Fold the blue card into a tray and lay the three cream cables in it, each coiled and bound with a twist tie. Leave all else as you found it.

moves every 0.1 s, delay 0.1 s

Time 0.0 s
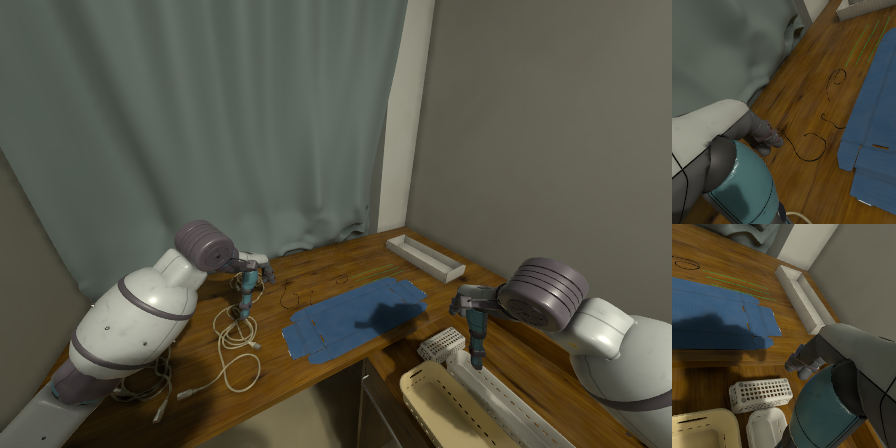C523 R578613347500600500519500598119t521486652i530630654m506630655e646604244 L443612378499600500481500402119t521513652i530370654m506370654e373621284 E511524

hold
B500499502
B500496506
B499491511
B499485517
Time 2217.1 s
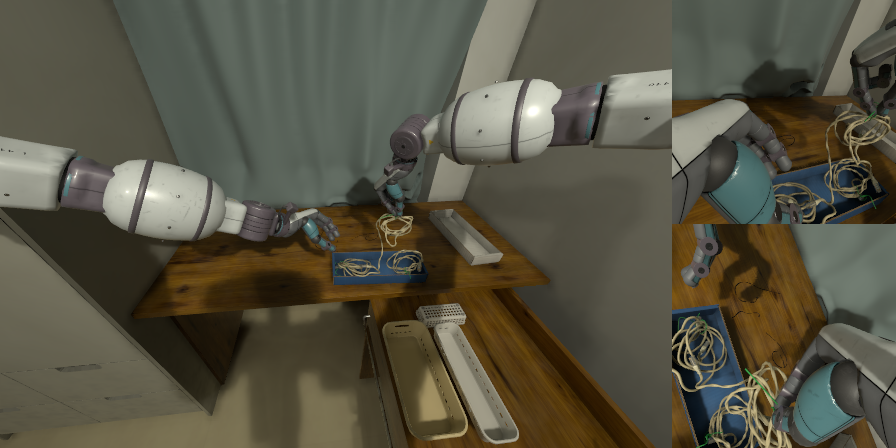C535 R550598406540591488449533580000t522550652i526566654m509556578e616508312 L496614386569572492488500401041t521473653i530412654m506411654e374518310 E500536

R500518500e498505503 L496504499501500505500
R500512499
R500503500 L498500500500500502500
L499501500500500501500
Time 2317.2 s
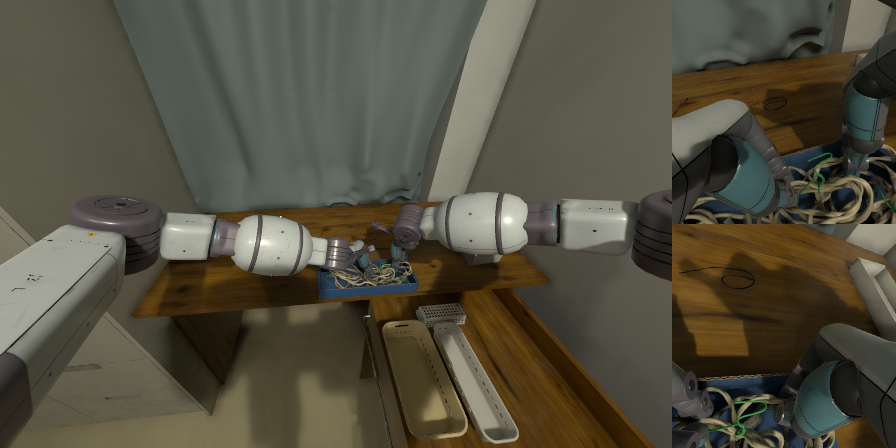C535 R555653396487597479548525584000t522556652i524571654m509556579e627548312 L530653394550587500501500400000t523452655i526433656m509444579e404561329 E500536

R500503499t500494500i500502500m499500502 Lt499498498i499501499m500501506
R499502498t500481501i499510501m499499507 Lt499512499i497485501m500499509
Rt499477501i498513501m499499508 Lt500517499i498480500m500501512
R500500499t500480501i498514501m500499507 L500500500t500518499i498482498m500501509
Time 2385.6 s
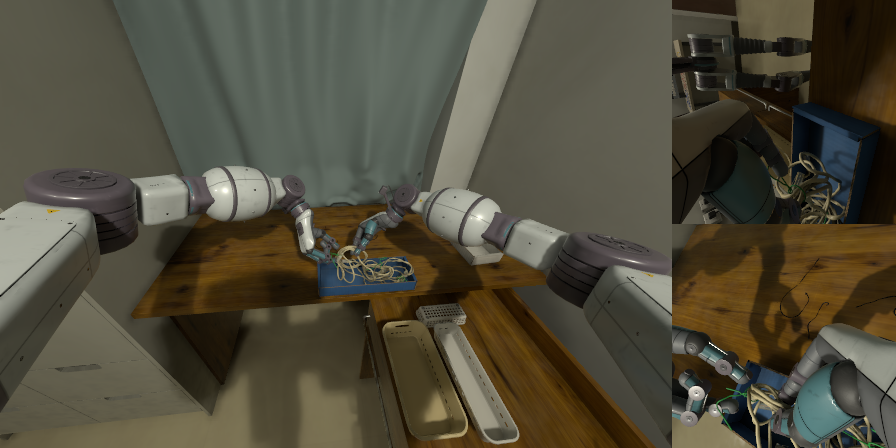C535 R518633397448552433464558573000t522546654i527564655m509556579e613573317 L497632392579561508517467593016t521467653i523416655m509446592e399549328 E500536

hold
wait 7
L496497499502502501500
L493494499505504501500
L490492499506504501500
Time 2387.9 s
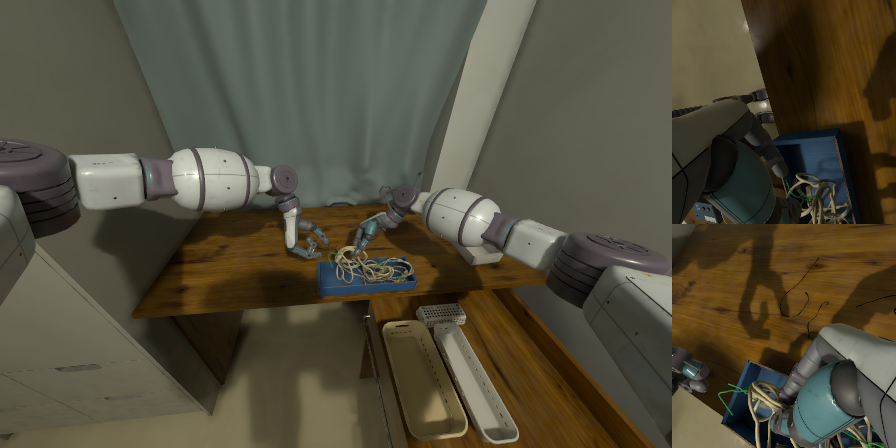C535 R518633397448552433464558573000t522546654i527564655m509556579e613573317 L486625391579561507550430551015t521467653i523417655m509446592e386535321 E500536

L497499499526520503500
L498499500527520503500e484489488
L498499500527520503500
L499500500526520503500
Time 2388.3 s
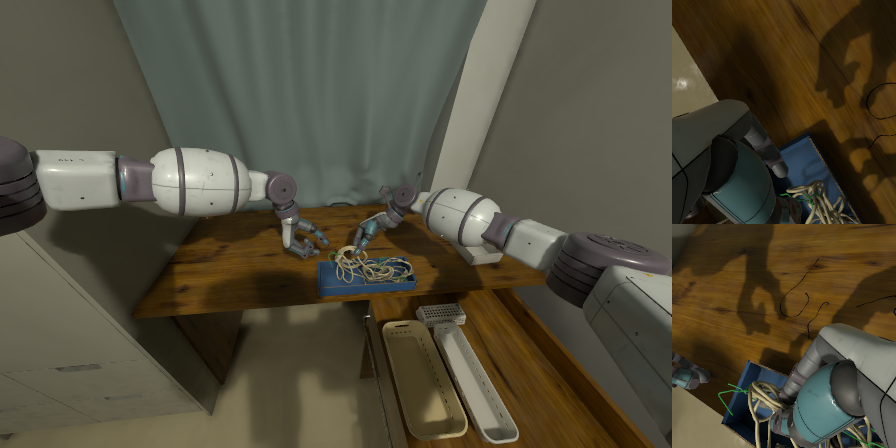C535 R518633397448552433464558573000t522546654i527564655m509556579e613573317 L485624391578562507561421506015t521467653i523417655m509446592e380531317 E500536

L499500500526519502500
L499501501527519502500e486499489
L499501501527520502500
L500501501526520502500
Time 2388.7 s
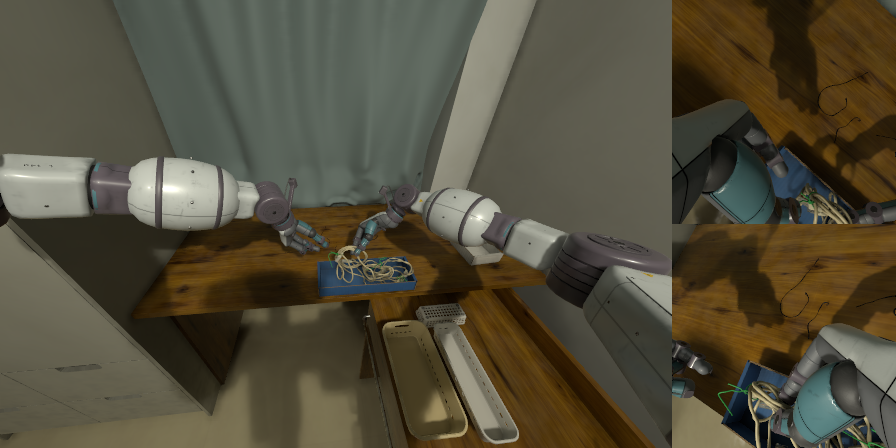C535 R518633397448552433464558573000t522546654i527564655m509556579e613573317 L485624391578562507559431458015t521467653i523417655m509446592e373530312 E500536

L500502500526520502500
L501502501527520502500
L501502502527520502500e483526487
L501503501526520502500
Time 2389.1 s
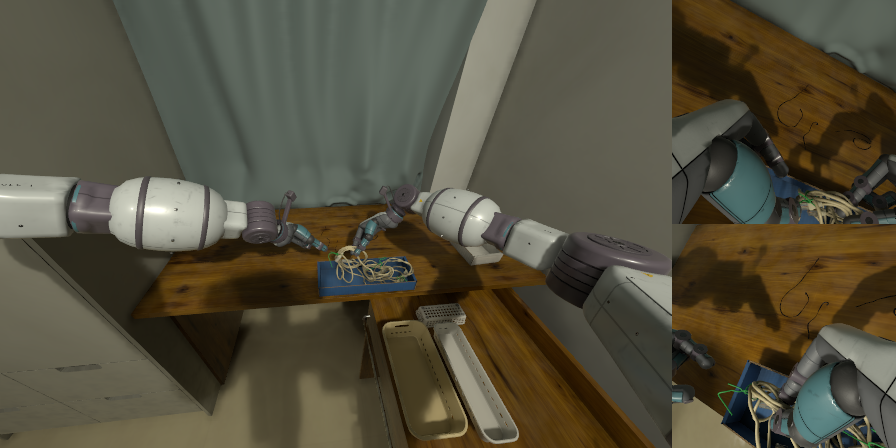C535 R518633397448552433464558573000t522546654i527564655m509556579e613573317 L485624391578562507542456421015t521467653i523417655m509446592e367535307 E500536

L501503502526519501500
L502504502527520501500
L501503502526519501500
L499502502517512500500
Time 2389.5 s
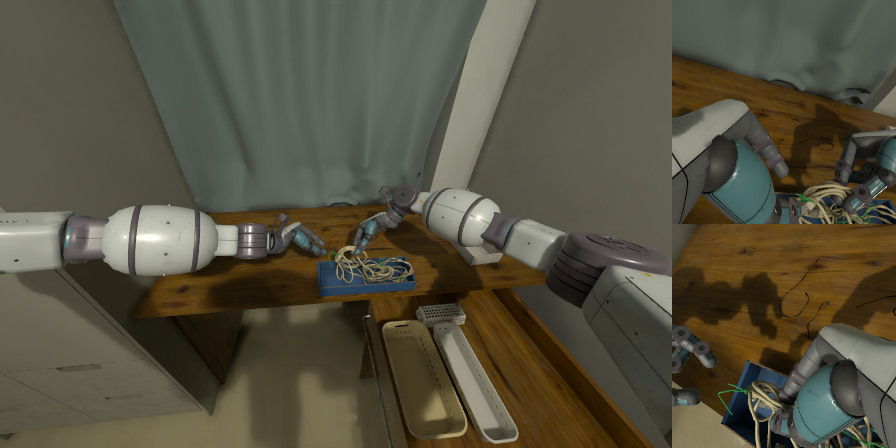C535 R518633398448552433464558573000t522546654i527564655m509556579e613573317 L487625392578562507515492402015t521467653i523417655m509446592e360549302 E500536

L499502501507504499500
hold
hold
hold
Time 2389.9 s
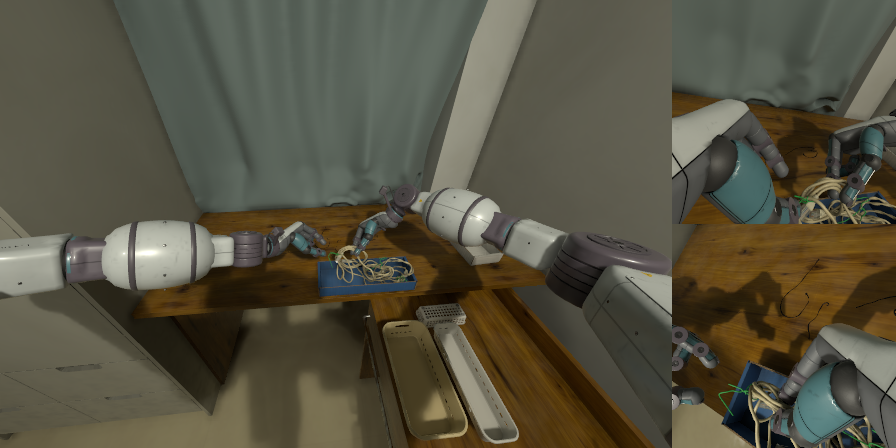C535 R518633398448552433464558573000t522546654i527564655m509556579e613573317 L487626392578562508504507400015t521467653i523417655m509446592e358557298 E500536

hold
L499500501
L499500501
hold
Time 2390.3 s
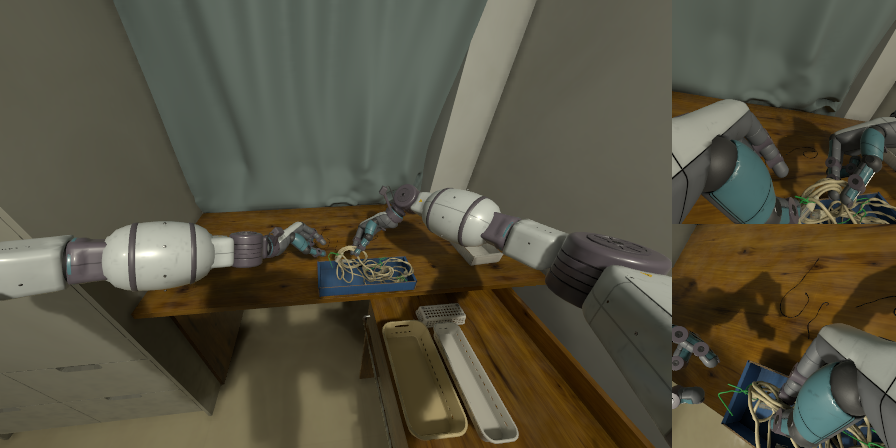C535 R518633398448552433464558573000t522546654i527564655m509556579e613573317 L487626392579561508505507400015t521467653i523417655m509446592e358558298 E500536

hold
L499500500509507501500t500499500
L499499501518514501500t500497500i500503500e494530488
L497501500522517501500t501493499i501507499m500500499
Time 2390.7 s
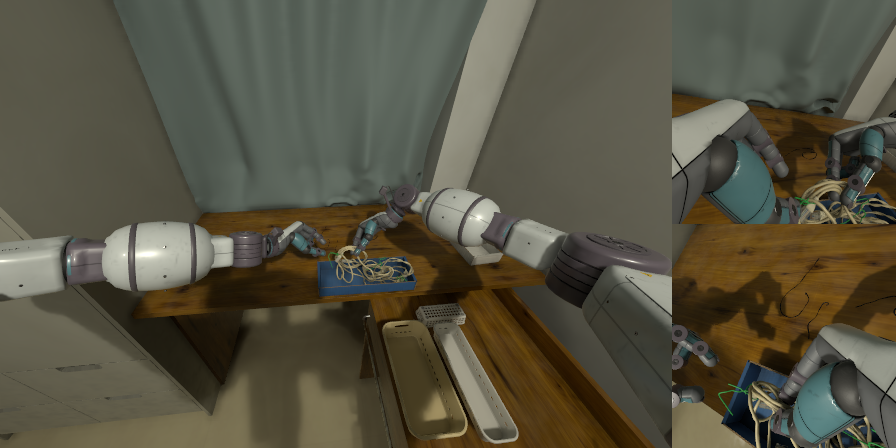C535 R518633398448552433464558573000t522546654i527564655m509556579e613573317 L487626392579561508504508400015t521466653i523417655m509446592e357560297 E500536

L497500500522517501500t500498500i500501500m500500501
L497500500522516501500t500498500i500501500
L498500500524518501500t501489497i502510497m500500498
L498500500527520501500t500499500i500501500m499500500e513554486
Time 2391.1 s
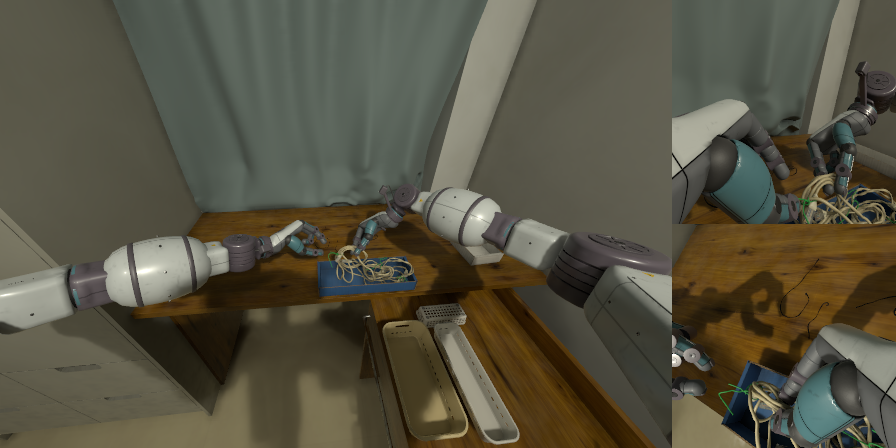C535 R518633397448552433464558573000t522546654i527564655m509556579e613573317 L486625392579561508477541412009t522462653i523420654m509446593e356576291 E500536

L497500501530522501500t500491498i501509498m500500497
L497500501531523501500t499507502i499494502m500500502
L498502500530523501500m500500501
L500500501530522501500
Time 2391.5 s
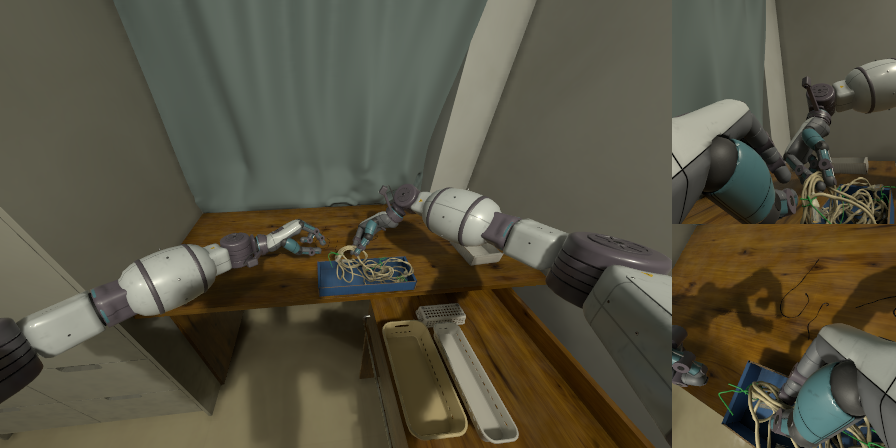C535 R518633398448552433464558573000t522546654i527564655m509556579e613573317 L485625392579560508453570446000t522456652i524427653m509446591e363595288 E500536

L501499501530522502500
L501499500530523503500
L501499500530523503500
L501499500530523503500
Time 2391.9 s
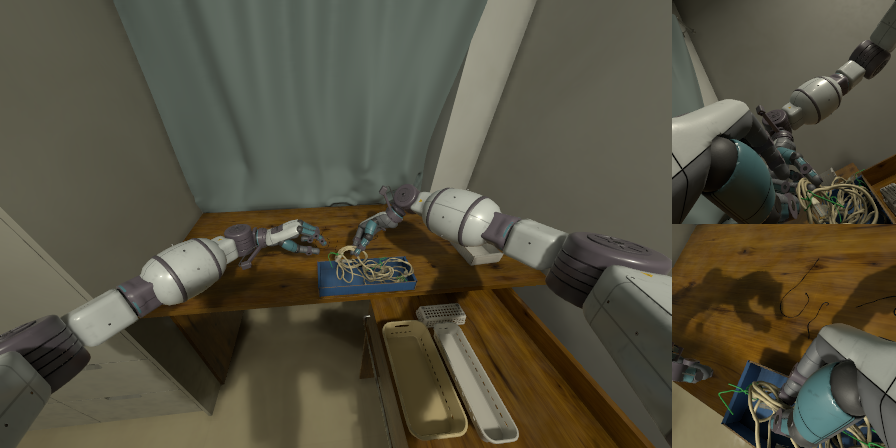C535 R518633398448552433464558573000t522546654i527564655m509556579e613573317 L484625392580559509441581496009t521463653i524421655m508446593e373601294 E500536

L502499500530523504500
L502498500530523504500
L502499499530523504500
L501500499530523504500
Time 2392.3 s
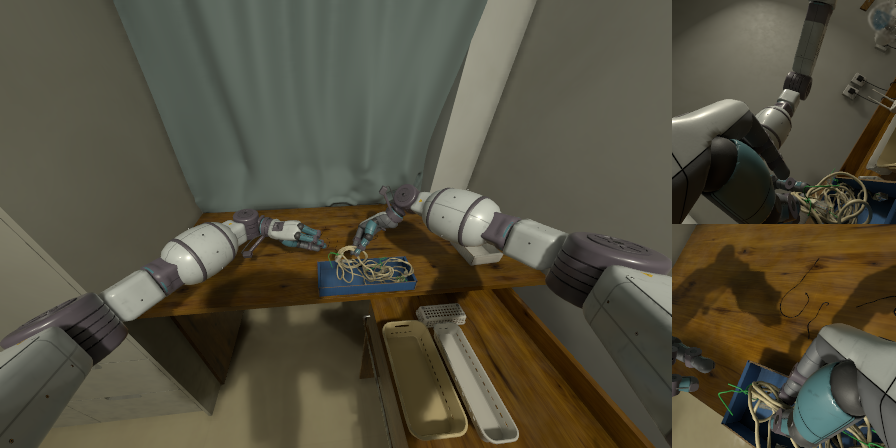C535 R518633397448552433464558573000t522546654i527564655m509556579e613573317 L485625392581558509444571542009t521463653i524421655m508446593e383598305 E500536

L501499500530522504500e517479522
L501498500530522504500e512474521
L501498499530523504500
L501500499530523504500
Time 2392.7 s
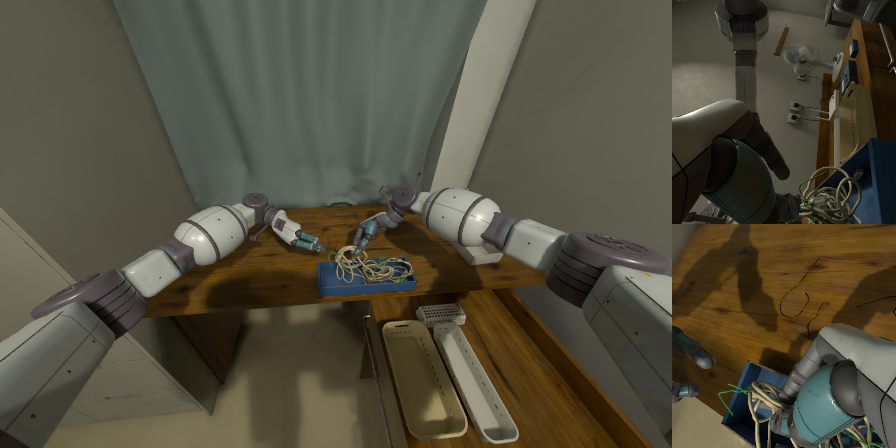C535 R518633398448552433464558573000t522546654i527564655m509556579e613573317 L485625392581558509465536586009t521463653i524421655m508446593e389591313 E500536

L501500499530522504500
L501499499530521505500
L501499499530522505500
L500500500530522504500
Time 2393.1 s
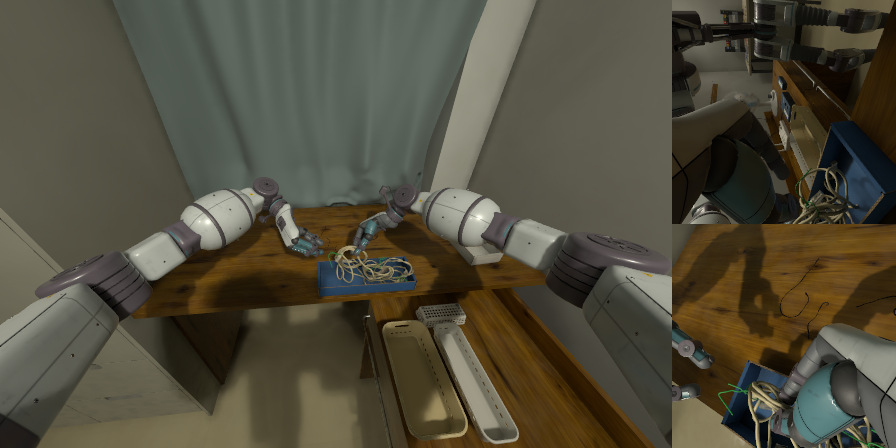C535 R518633397448552433464558573000t522546654i527564655m509556579e613573317 L485625392581558508491499600009t521463653i524421655m508446593e391584317 E500536

L500500500530521504500
L500501499530521504500e487486498
L501501499530522504500
L501501499530522503500
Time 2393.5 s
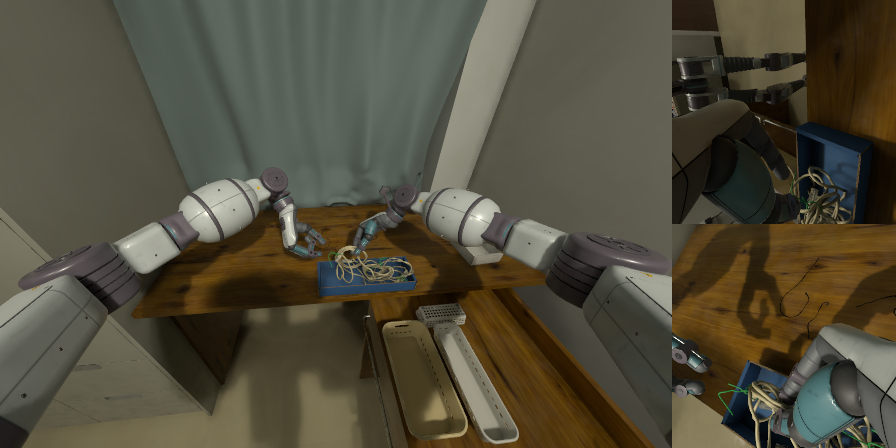C535 R518633397448552433464558573000t522546654i527564655m509556579e613573317 L485625391581559508522457587009t521463653i524421655m508446593e388579317 E500536

L502502499529521503500
L502502500530521503500e486502490
L503503501529520503500
L504504500526518503500
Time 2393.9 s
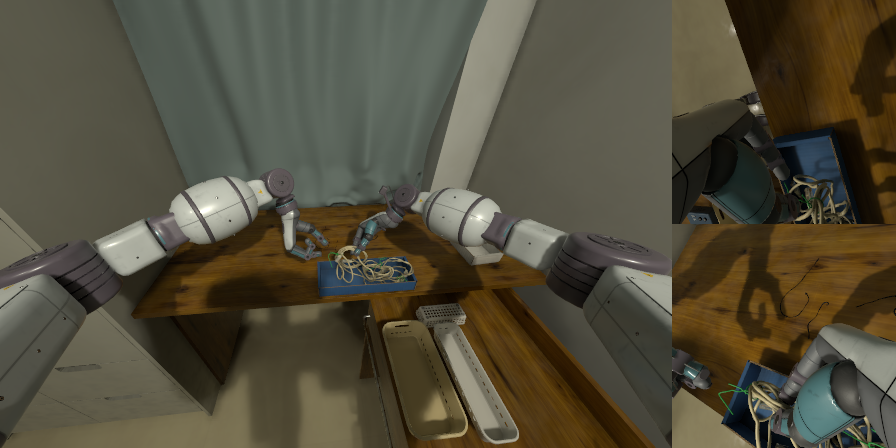C535 R518633397448552433464558573000t522546654i527564655m509556579e613573317 L486626391581558507550425544009t521463653i524421655m508446593e382577314 E500536

L505504500521514503500
L506505500516511502500
L507506501510507501500
L508507501505503500500
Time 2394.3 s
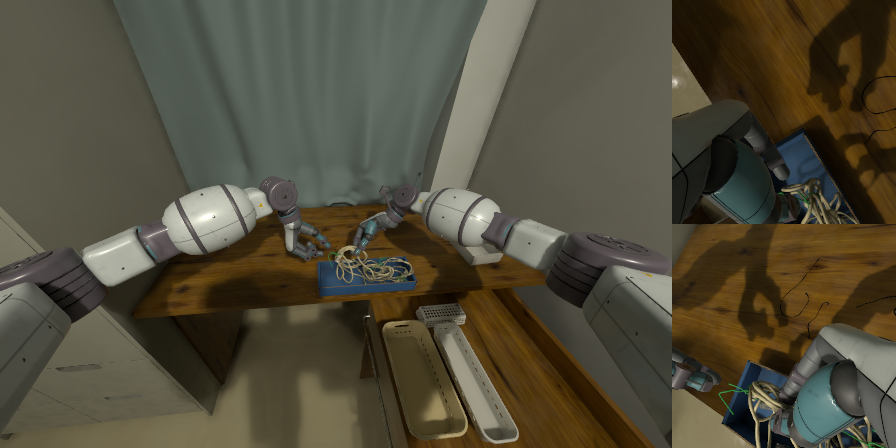C535 R518633398448552433464558573000t522546654i527564655m509556579e613573317 L488628392580559507559419506009t521463653i524421655m508446593e378578311 E500536

L509507501
L509507501
L509506501
L510507501
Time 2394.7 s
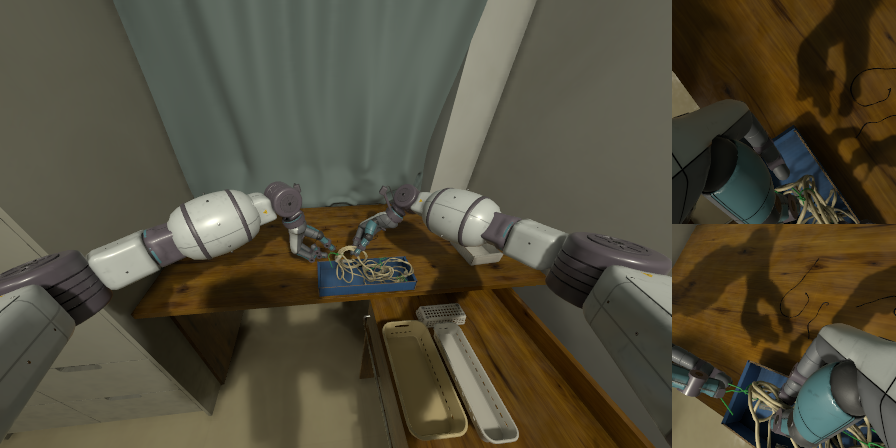C535 R518633397448552433464558573000t522546654i527564655m509556579e613573317 L491631392581559508559419501009t521463653i524421655m508446593e380579312 E500536

L509507501
L509507501
L507505500501500500500
L504503500
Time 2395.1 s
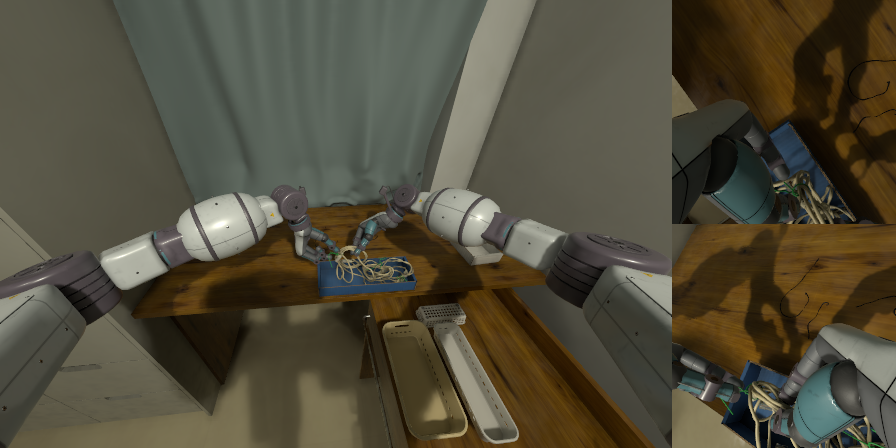C535 R518633398448552433464558573000t522546654i527564655m509556579e613573317 L495633392581559508559419501009t521463653i524421655m508446593e383581313 E500536

hold
hold
hold
hold
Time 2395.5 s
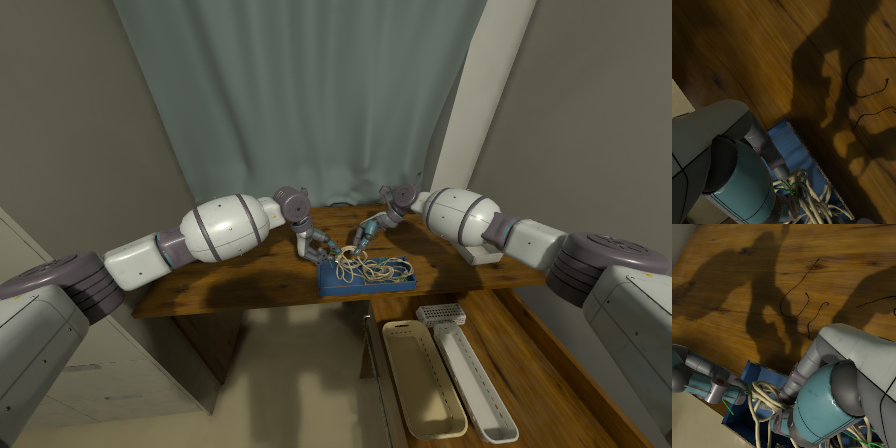C535 R518633398448552433464558573000t522546654i527564655m509556579e613573317 L496634392581559508559419500009t521463653i524421655m508446593e383581313 E500536

hold
L500500499
hold
hold
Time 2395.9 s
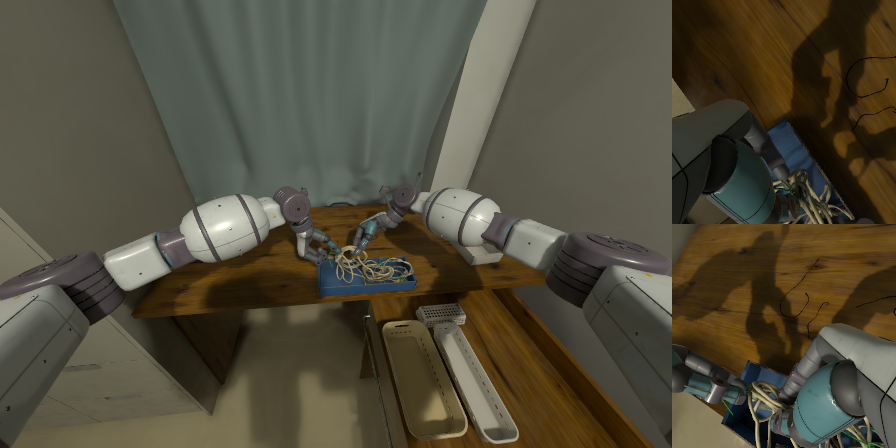C535 R518633398448552433464558573000t522546654i527564655m509556579e613573317 L496634392581559508559419500009t521463653i524421655m508446593e383581313 E500536

Lt500498500
Lt500495500i500503500
Lt500494500i500504500
Lt500494500
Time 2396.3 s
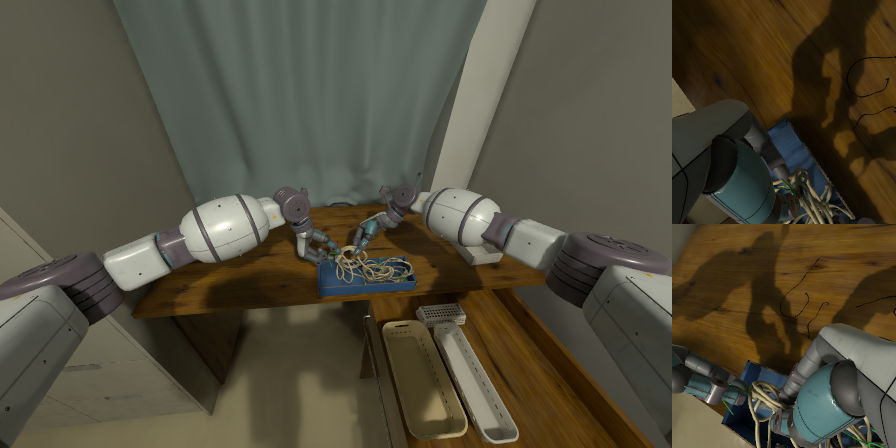C535 R518633398448552433464558573000t522546654i527564655m509556579e613573317 L496634392581559508559419500007t522461653i524422655m508446593e383581313 E500536

Lt500495500i501504500
Lt500495500i501504500
Lt500495500i501504501
Lt500495500i500504500
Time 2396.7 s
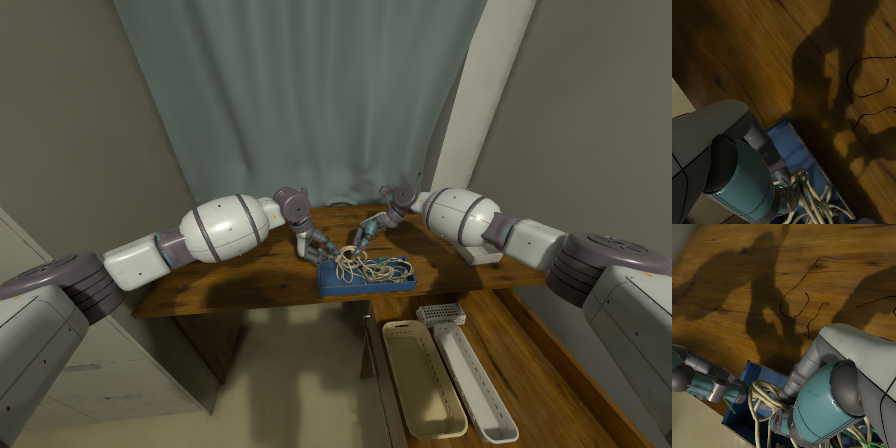C535 R518633398448552433464558573000t522546654i527564655m509556579e613573317 L496634392581559508559419500000t522455654i524426655m508446593e383581313 E500536

Lt500495500i500505500
Lt499495500i500506500
Lt500494500i501505500
Li501507499
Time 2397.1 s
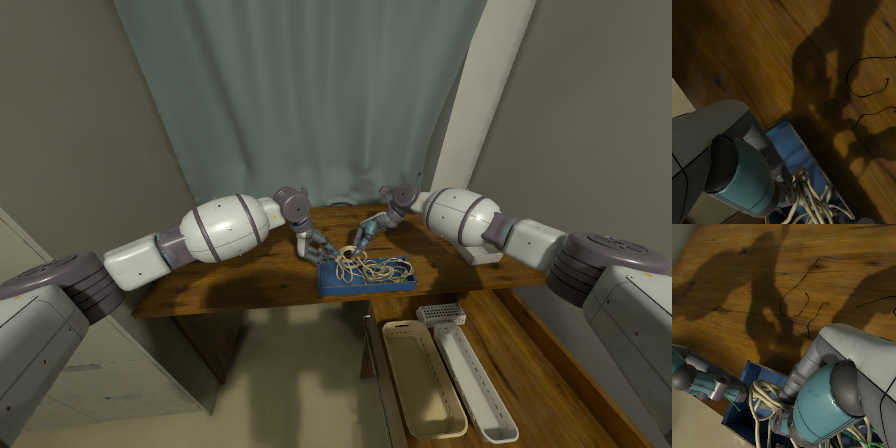C535 R518633398448552433464558573000t522546654i527564655m509556579e613573317 L496634392581559508559419500000t522450654i524431656m508446593e383581313 E500536

Lt500497499i501504499
Lt501485495i503516495m500500498
Lt502473489i504526489m500501496
Lt503466485i505532485
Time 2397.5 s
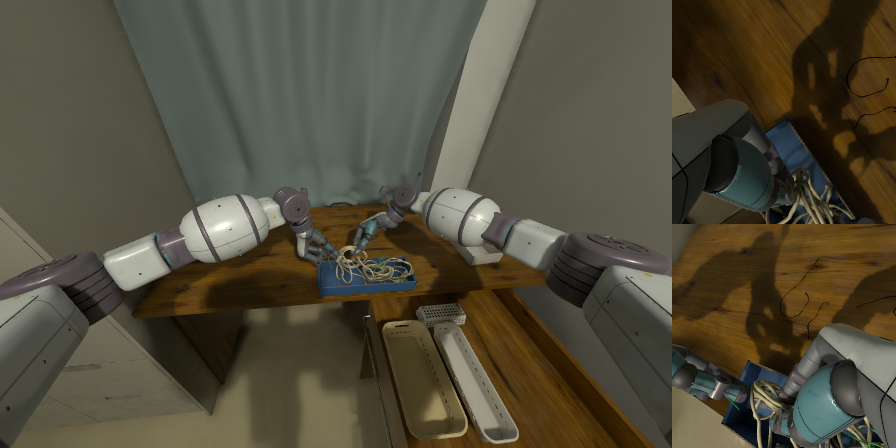C535 R518633398448552433464558573000t522546654i527564655m509556579e613573317 L496634392581559508559419500000t522450655i525434656m508446593e383581313 E500536

Li505531485m500500496
Li504531485m500500496
Lm500500496
Lm500500496
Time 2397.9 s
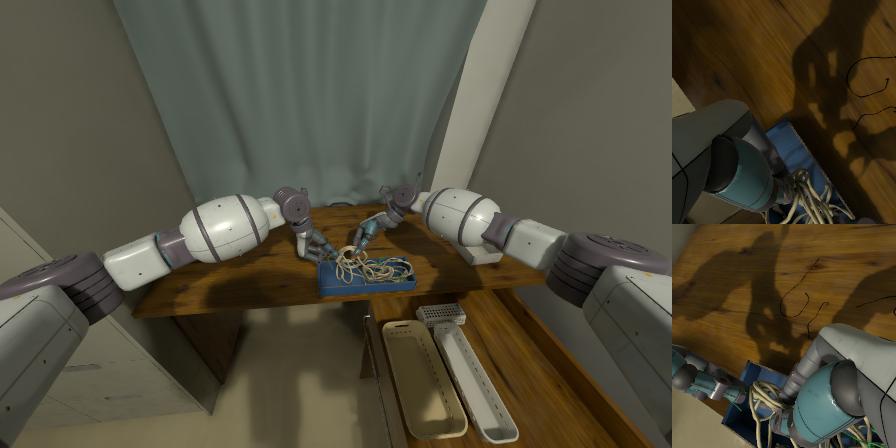C535 R518633398448552433464558573000t522546654i527564655m509556579e613573317 L496634392581559508559419500000t519448654i525435655m508446587e383581313 E500536

Lm500500496
Lm500500496
Lm500500496
Lm500499497
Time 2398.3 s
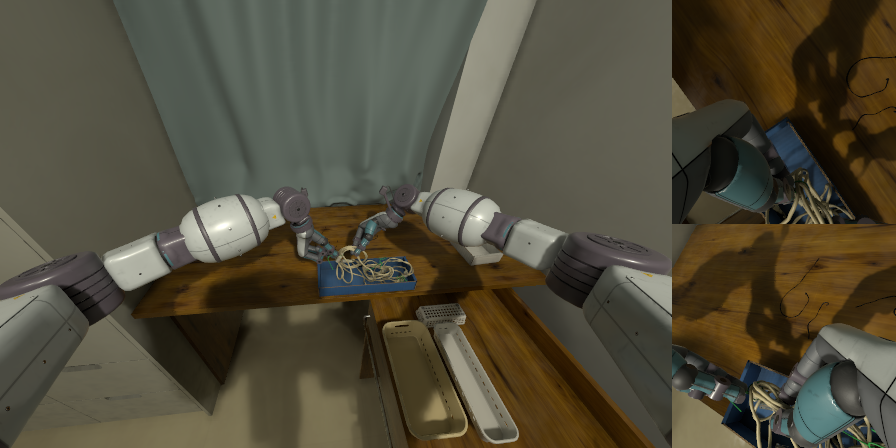C535 R518633398448552433464558573000t522546654i527564655m509556579e613573317 L496634392581559508559419500000t519448654i525435655m508446582e383581313 E500536

hold
Lm500498499
hold
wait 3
L500499500489492499500
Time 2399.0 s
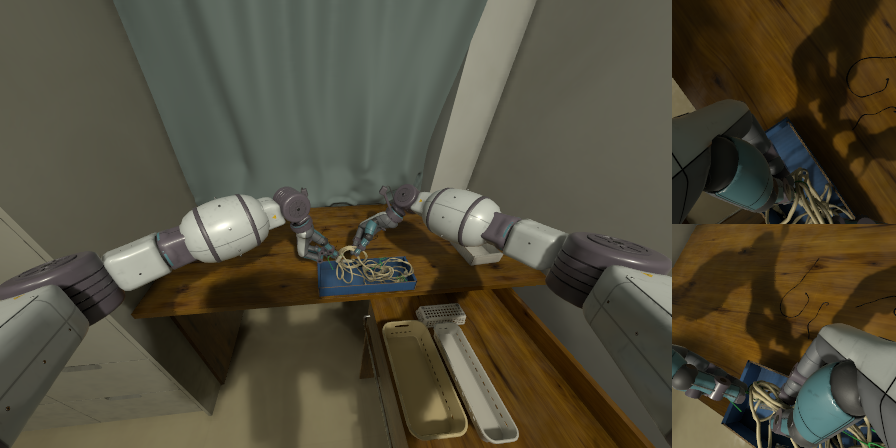C535 R518633398448552433464558573000t522546654i527564655m509556579e613573317 L496634392581559508559419500000t519448654i525435655m508444579e383581313 E500536

L500499500479485498500
L501499501474482497500
L501500501474482497500
L500499500474481498500
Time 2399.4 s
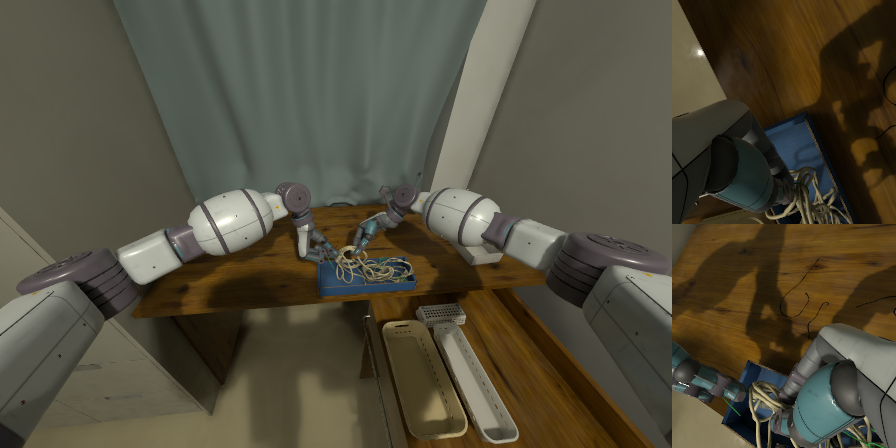C535 R518633398448552433464558573000t522546654i527564655m509556579e613573317 L496634392581558508553422535000t519448654i525435655m508444579e388582316 E500536

L500499500474481498500
L500499500474482497500
L501500500474482497500
L500499501474482497500
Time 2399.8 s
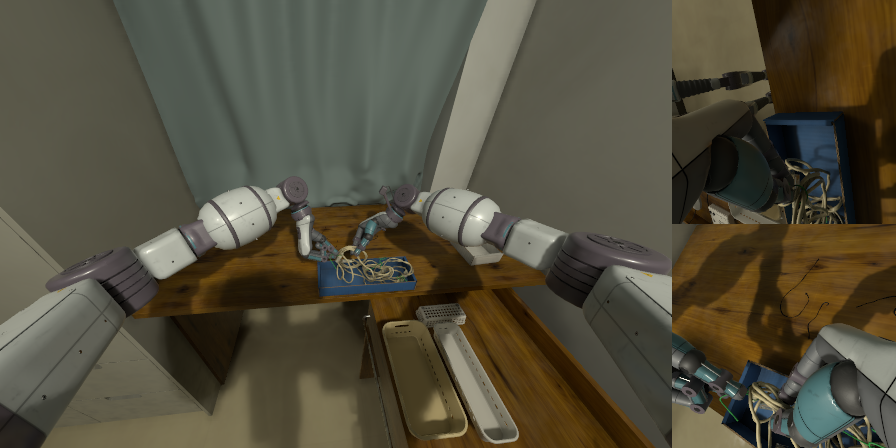C535 R518633398448552433464558573000t522546654i527564655m509556579e613573317 L496633392580559508535442573000t519448654i525435655m508444579e394584319 E500536

L500499501474482497500
L500500501474482497500
L500500501474481497500
L500500501474482497500
